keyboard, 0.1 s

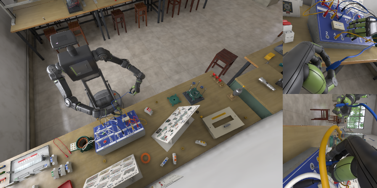R -248 1133 457, 70 65 -29, 48 -12 87, 0, tips 13 39 123, 22 57 126, 4 51 124, -13 48 122, -28 50 109. L -166 1144 688, -79 50 -35, -39 3 92, 0, tips 20 -37 106, 20 -58 107, 6 -45 63, -10 -43 56, -22 -41 51. Base. Camera 2018, -4 86 51, 100 4 0

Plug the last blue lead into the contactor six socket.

R> x1
